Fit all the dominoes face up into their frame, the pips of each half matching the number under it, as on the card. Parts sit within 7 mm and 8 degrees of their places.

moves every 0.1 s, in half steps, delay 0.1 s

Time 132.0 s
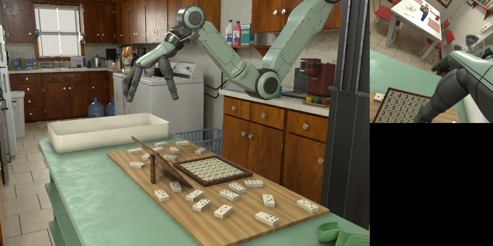C513 R475539501500600500402500479115t519487648i527625649m505626650r484626645e566534539

hold
R495498502501498498500
R488494508500496494500
R479490515501494487500
R472484521500492483500
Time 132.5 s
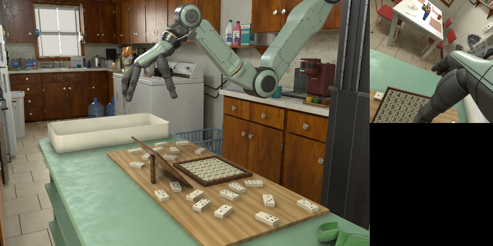C513 R473538503504600500403504477115t519487648i527625649m505626650r484626645e564533540

R468478528501488481500
R464472533502486477500
R460468538504486474500
R459466540505484472500
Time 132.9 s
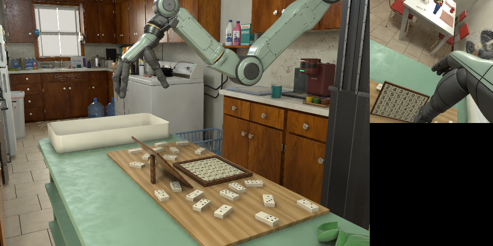C513 R467533509520598503407520468115t519487648i527625649m505626650r484626645e551523541

R461468539505484472500
R465472536505486476500
R468474533506486479500
R471478530507488481500
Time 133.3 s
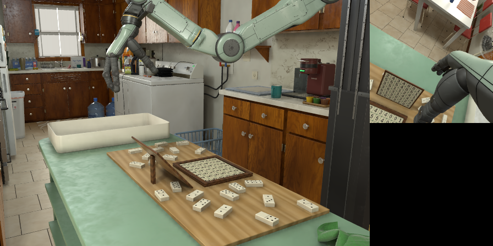C513 R459526518540591511418540459115t519487648i527625649m505626650r484626645e535504544

R475480527507490483500
R478486524506490485500
R479488522505490487500
R485490518504492491500
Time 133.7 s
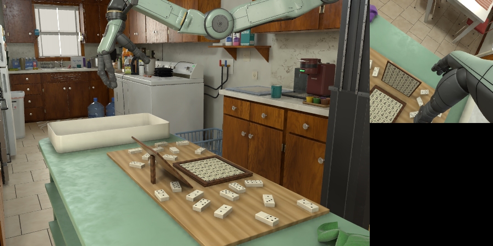C513 R454522524551584519429553454115t519487648i527625649m505626650r484626645e526484546

R490492513502494494500
R497496507501496496500
R499498502
hold
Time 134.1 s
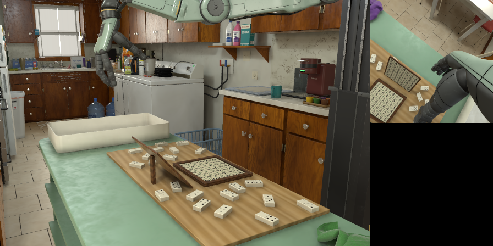C513 R452520527554581522434558452115t519487648i527625649m505626650r484626645e522472547

hold
R499502514
R497504531499498502500
R495508545500498504500
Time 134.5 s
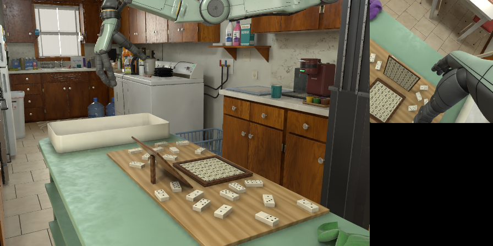C513 R452521529554581523433557452115t519487648i527625649m505626650r484626645e522472547

R495510558500498504500
R493514572500496504500
R489516584500494504500
R490522591500494506500
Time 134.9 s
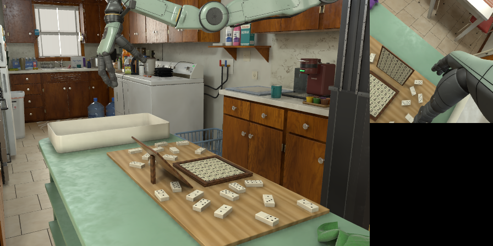C513 R450523543550583524433555450115t519487648i527625649m505626650r484626645e523478554

R489524594502496507500
R491528595502496507500
R490528593500494506500
R490530591500494506500
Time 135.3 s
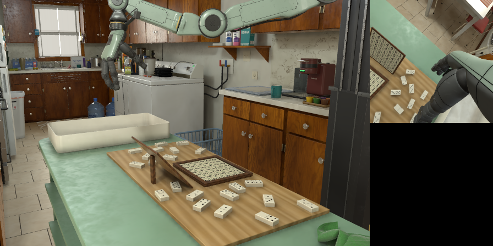C513 R448529564545586526432551448115t519487648i527625649m505626650r484626645e524483565

R491530589502494507500
R492532583500496506500
R491528574500496506500
R493524562500496504500
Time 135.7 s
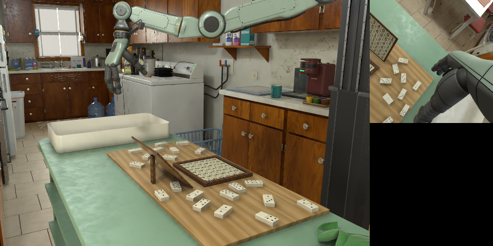C513 R446536583540588527432548445115t519487648i527625649m505626650r484626645e525483576

R494520549500496504500
R496516537500498504500
R496512526
R499508514
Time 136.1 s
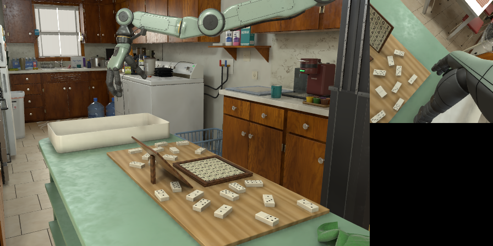C513 R444541594537589527431546443115t519487648i527625649m505626650r484626645e525481582

hold
hold
hold
R503500486500502504500
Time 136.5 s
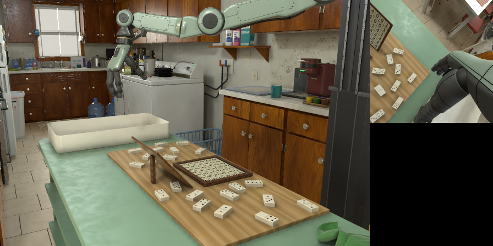C513 R444541595537589528431546444115t519487648i527625649m505626650r484626645e525480583

R508498473502506507500
R513500462503508508500
R516498455505510510500
R518500449505512510500
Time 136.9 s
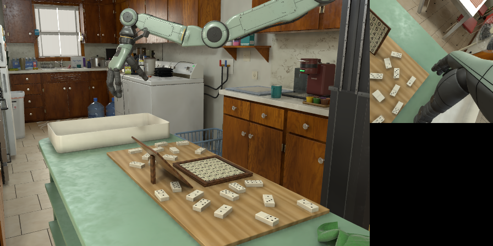C513 R446541589533590528426542448115t519487648i527625649m505626650r484626645e529492580

R519500441504512512500
R522500433506514513500
R525500424507516516500
R528500410508518518500
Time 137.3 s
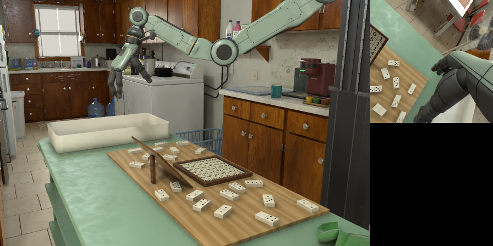C513 R450541575525593528417536458115t519487648i527625649m505626650r484626645e536508571

R530502400510520519500
R532504396512520518500
R532506396512520518500
R531506398514520518500
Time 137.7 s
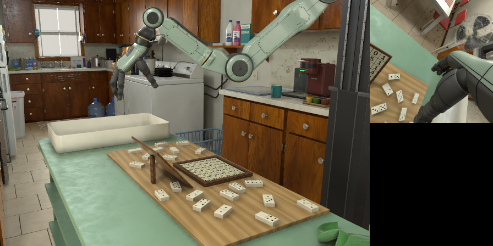C513 R456541553516593532407525474115t519487648i527625649m505626650r484626645e546521557

R531508398515518517500
R530510396515518517500
R530510396518518515500
R530510396518516515500
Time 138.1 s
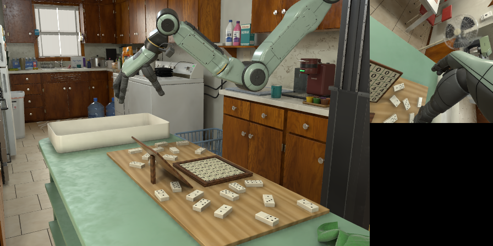C513 R463543531508591541401513491115t519487648i527625649m505626650r484626645e556528542

R531512398518516514500
R531516398519516512500
R529516398519516512500
R529516398517514511500
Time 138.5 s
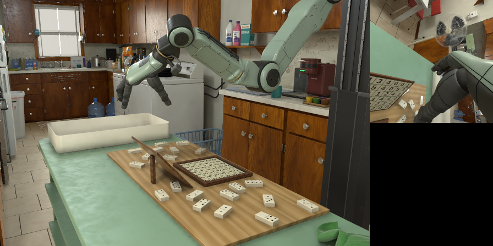C513 R469546508505584553400503505115t519487648i527625649m505626650r484626645e562527526

R527516403518512509500
R524516417517510507500
R521514429513510505500
R517512440511508504500
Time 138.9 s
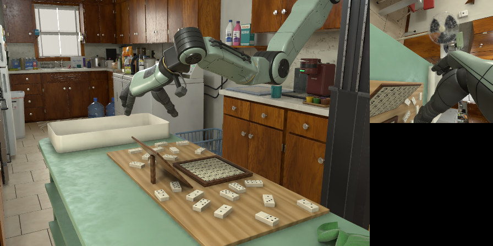C513 R475549488505577564401495514115t519487648i527625649m505626650r484626645e564518511

R513510449509506504500
R511510455507506503500
R510508463506504500500
R508506475504502500500
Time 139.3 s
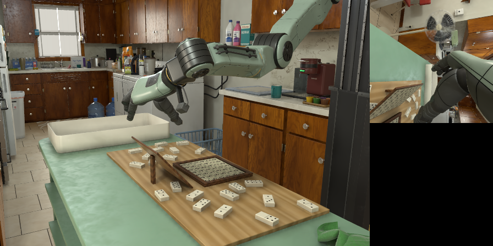C513 R478551477507572570402491519115t519487648i527625649m505626650r484626645e563506499

hold
R501500498
hold
hold
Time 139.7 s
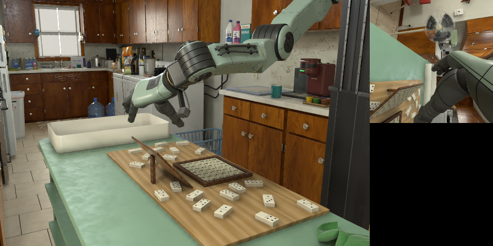C513 R479551475507571571402491520115t519487648i527625649m505626650r484626645e562500496

R500504500
R500514500e500516500
R500530500e500534500
R499544502e500542500
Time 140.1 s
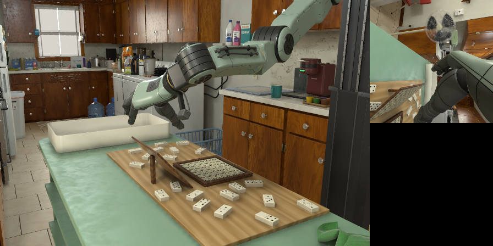C513 R479554475507571570402491520115t519487648i527625649m505626650r484626645e562501496

R497552501e498536499
R498546499e498536499
R500540500e500540500
R500540500e500542500
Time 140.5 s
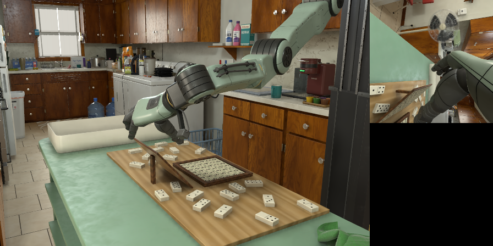C513 R479565475507571570402491520115t519487648i527625649m505626650r484626645e562510496

R502538501e502544501
R500526500e501544503
hold
hold
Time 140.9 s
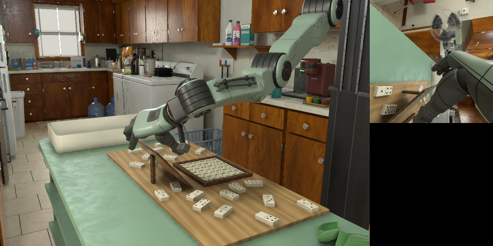C513 R479572475507571570402491520115t519487648i527625649m505626650r484626645e562519496

hold
hold
hold
R513500501497498501500
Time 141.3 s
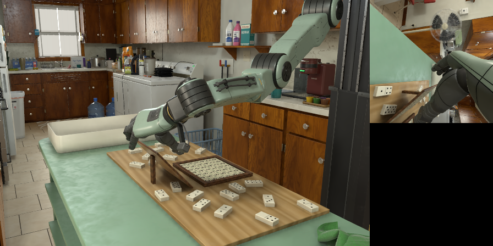C513 R479571475507571570402491520115t519487648i527625649m505626650r484626645e562520496

R525498503495496502500
R534498507495494502500
R538496506493492502500
R541496505494492500500
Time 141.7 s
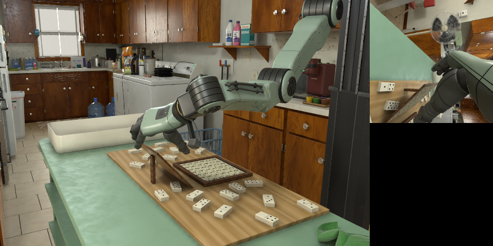C513 R484571476504574567402490516115t519487648i527625649m505626650r484626645e567531500

R541494505494492500500
R545496505491490501500
R553498508487490499500
R559498508486490499500
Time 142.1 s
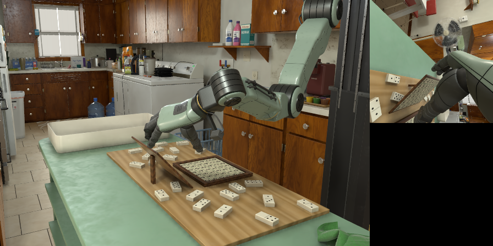C513 R494570476498579562401490509115t519487648i527625649m505626650r484626645e576544506

R564500508486488499500
R574506509484486498500
R582512510481484495500
R590520511478482491500
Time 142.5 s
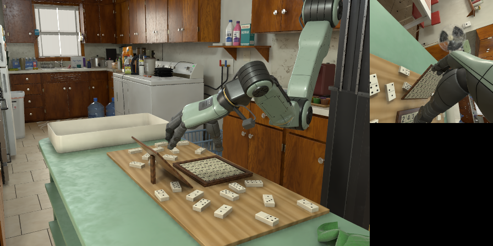C513 R509571478493586550400492500115t519487648i527625649m505626650r484626645e587556516

R596528512476482489500
R600532513477480487500
R601534511478480485500
R594534511481480484500
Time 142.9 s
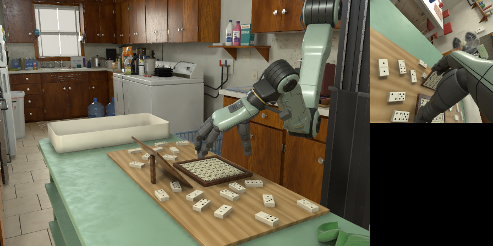C513 R531577480493594533401498485115t519487648i527625649m505626650r484626645e601566530

R586530510484482485500
R575524510486484486500
R564516508488484487500
R545508507491486490500
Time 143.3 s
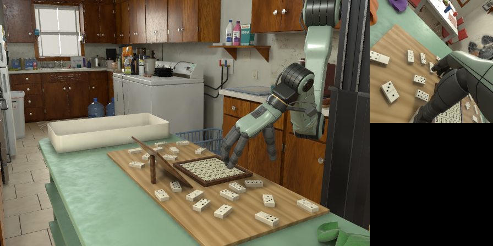C513 R550583482499598520405505470115t519487648i527625649m505626650r484626645e611572545

R529502503494490493500
R515500499
R504500500
R500500500501500498500
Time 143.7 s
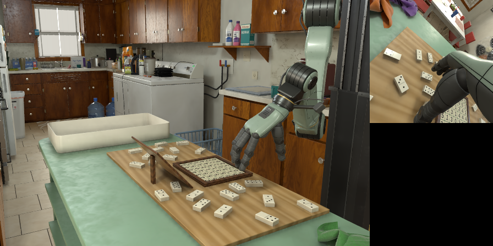C513 R556584482501599516407507464115t519487648i527625649m505626650r484626645e614573550

hold
hold
Rt513508503i501506498m500502500
Rt551538499i502517492m500512498r499507498
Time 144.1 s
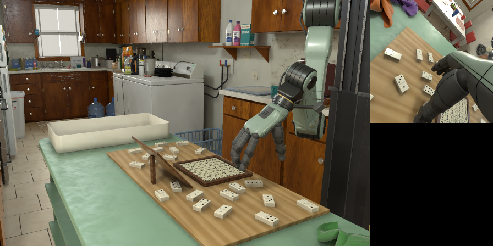C513 R556584482502599517407508464115t520487648i527625649m505626650r484626645e614573550

Rt571574480i505534480m500537489r498514495
Rt554600455i506541469m500549477r496534483
Rt502601443i505528478m501535481r495532482
Rt477568459i502512488m501517487r496528479
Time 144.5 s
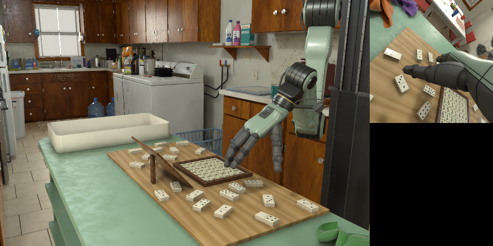C513 R556584482502599517407508464072t597574620i533662627m505669634r481652635e614573550

Rt481530480i501505495m501507493r498515486
Rt489509495i500501499m500506495r499509491
Rt494503500m500504496
R494500498498504499500i500501498m500503497
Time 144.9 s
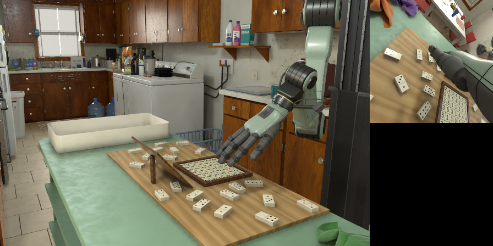C513 R556584482502599517407508464033t573622589i534668621m506682624r478673617e614573550

R489500496496510499500t497501500
R484498492494516500500t500500499m500501499
R478498489491520501500t500500499i501505493
R473498487489524500500
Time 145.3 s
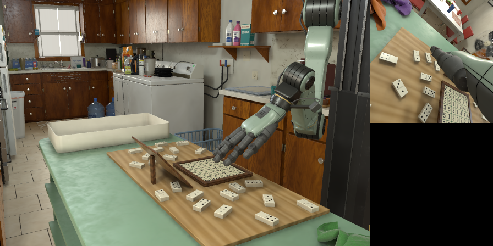C513 R553583480504599513404507473031t569624589i534666623m506684622r478674616e613573548

R468500483489530500500
R466500483489532502500
R464500482486534503500
R466500483485534505500
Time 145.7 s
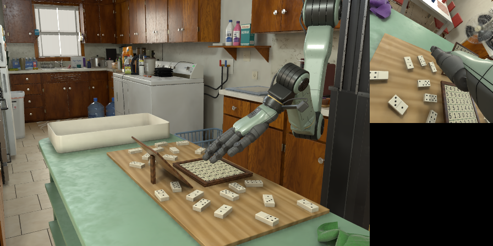C513 R546583476505600503400505495033t569624589i534668621m506684622r478674616e610572544

R466500483487534506500
R466502483487534506500
R467502481487534506500
R469502481489534506500
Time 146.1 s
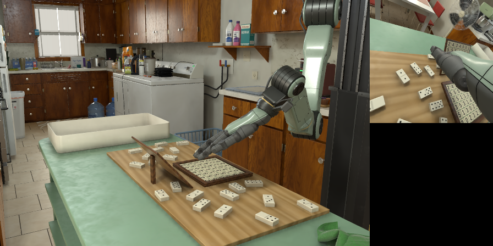C513 R538584472501600491402503522033t569624589i534668621m506684622r477674616e606570539

R469502481488532508500
R469504481490532509500
R467504481490534509500
R467504481490534509500
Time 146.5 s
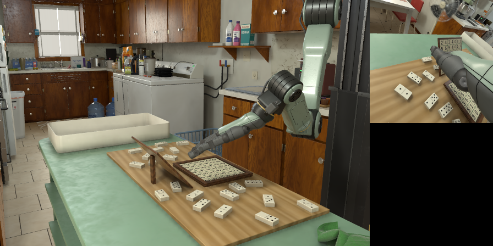C513 R530584467492598484411500546033t569624589i534668620m506684622r477674616e603568533

R467506479491534512500
R469506479491534512500
R469506479491534512500
R467506479493534512500
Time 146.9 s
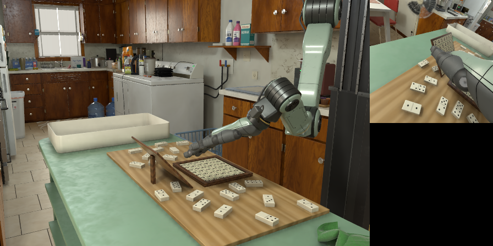C513 R522586463479596481427498568033t569624589i534668620m506684622r477674616e600565526

R467506479494532510500
R469508479494532510500
R469508479495534513500
R470508478497534514500
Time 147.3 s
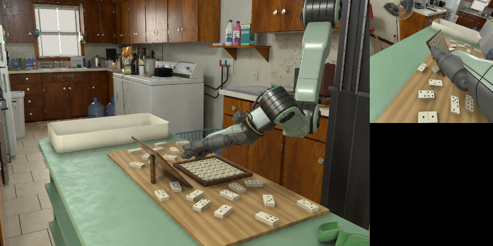C513 R514587458466593484448496585033t569624589i534668620m506684622r477674616e595559517

R470508478497534514500
R469510479498532512500
R471508480498530510500
R476506484498526510500
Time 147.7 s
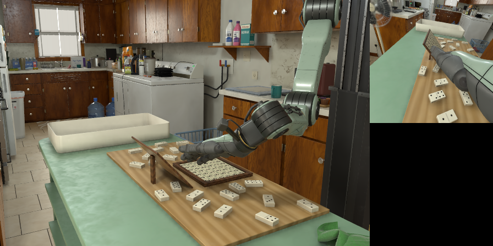C513 R507589453454588493472493596033t569624589i534668620m506684622r477674616e589550506

R480506486499520508500
R485504490500516506500
R488502493499512504500
R493502495499506502500
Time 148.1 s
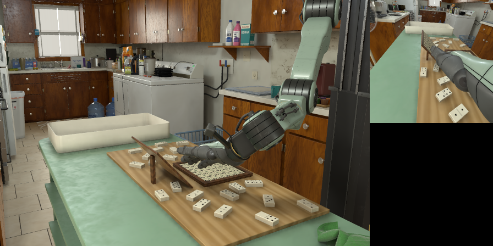C513 R503590451447585500487492599033t569624589i534668620m506684622r477674616e583539496

hold
hold
R501504496497496503500
R500510489495492507500
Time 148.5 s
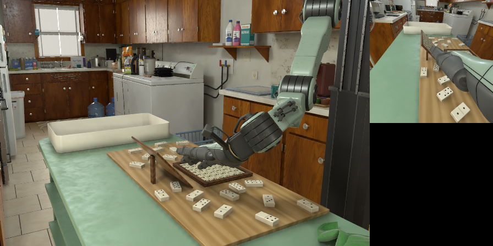C513 R502590450447585500489493599033t569624589i534668620m506684622r477674616e582536494

R498518482493490512500
R498522478490488515500
R498526478487484516500
R498528478487484516500
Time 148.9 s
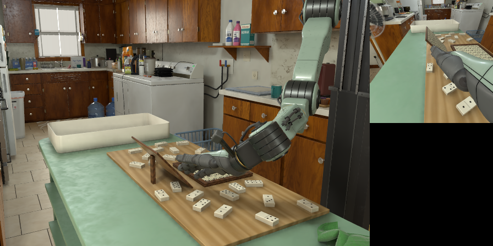C513 R501594446439579490481498598033t569624589i534668620m506684622r477674616e585540496

R497528475487484516500
R495528479490484515500
R486528497494490510500
R475524514496496505500
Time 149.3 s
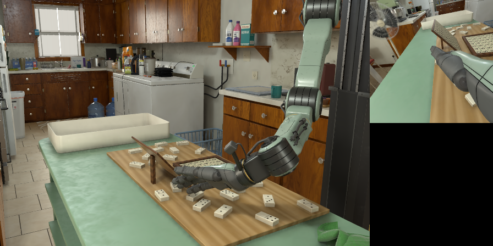C513 R500601441433570476469503595033t569624589i534668620m506684622r477674616e589545500

R476518518
R485514516
R499506508
R512500502
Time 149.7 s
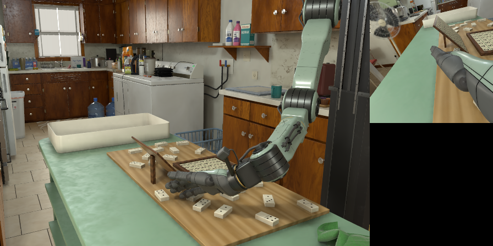C513 R495604444432569475468503595033t569624589i534668620m506684622r478674616e588547503

R522500500
R526500499
R528500500
R526500499
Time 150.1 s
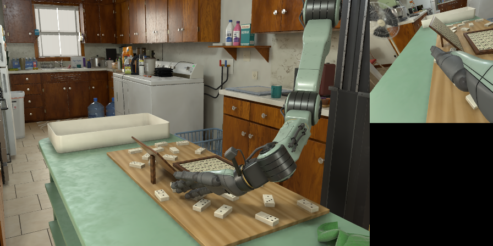C513 R500604444432569475468503595033t569624589i534668620m506684622r478674617e590549504

R522498498
R518500498
R506502500
R498498499
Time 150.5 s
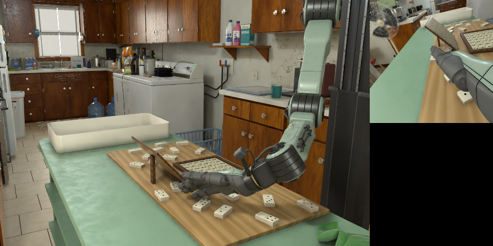C513 R505604443432569475468503595033t569624589i534668620m506684622r478674616e593551505

R505492491
R519484484
R531476486503502499500
R537470497506506500500
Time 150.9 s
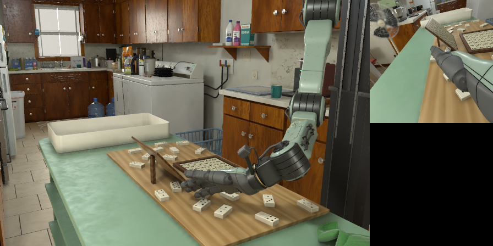C513 R507602441432569475469503595033t569624589i534668620m506684622r478674617e594551504

R542468514510512502500
R541470527513514501500
R538474530513514501500
R531478525512512502500
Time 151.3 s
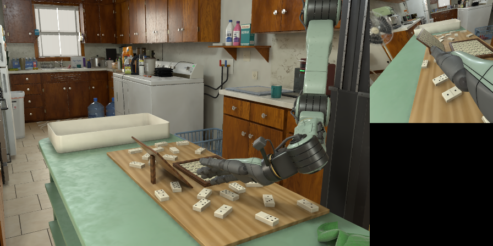C513 R517595445430570486477496597033t569624589i534668620m506684622r478674617e598551503

R524484520510510502500
R518490515506508500500
R508496507
hold
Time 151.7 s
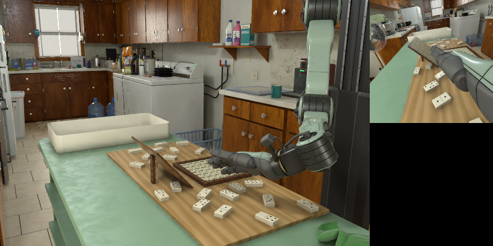C513 R522592450429570495483489598033t569624589i534668620m506684622r478674617e600552503

hold
hold
R489490500502500501500
R478478500503500499500
R468468498503498497500
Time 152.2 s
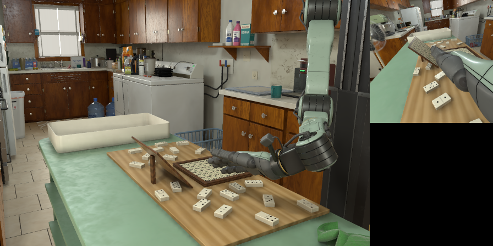C513 R521591450429570496483489598033t569624589i534668620m506684622r477674617e599551503

R458462497504498495500
R448452497504498495500
R439446496506498496500
R437448497506498496500
